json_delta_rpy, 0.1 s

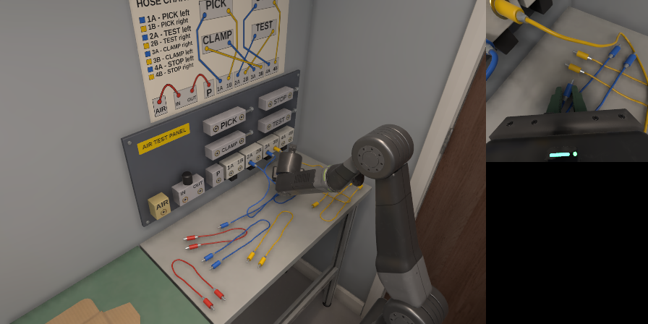R 622 -181 20, 36 -50 -79, -80 -59 0, 19. Base. Camera 33 640 804, 58 -58 -57, -70 -71 0

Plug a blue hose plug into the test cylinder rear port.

{"arm": {"position": {"x": 0.5, "y": 0.3, "z": -2.4}}}
